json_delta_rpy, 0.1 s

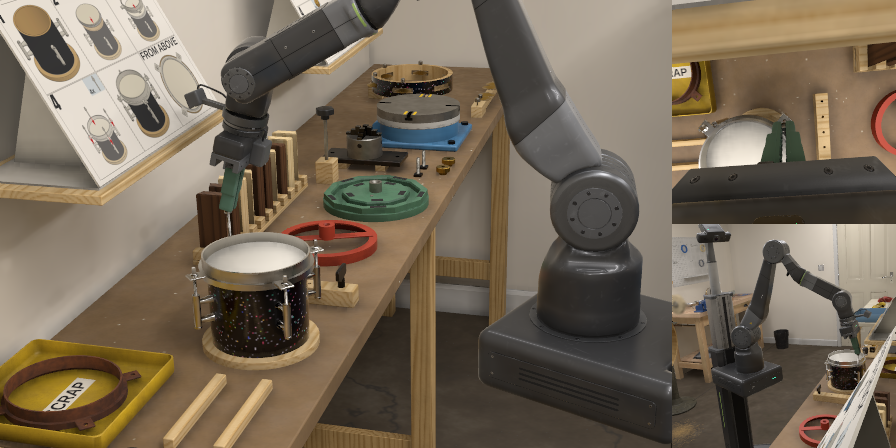R 578 196 1040, 24 10 -97, 37 -93 0, 4. Base. Camera -594 1350 1618, 60 -72 -36, -78 -63 -3

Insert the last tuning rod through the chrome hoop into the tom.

{"arm": {"position": {"x": -0.5, "y": 0.4, "z": -2.2}, "grip": 0.00}}
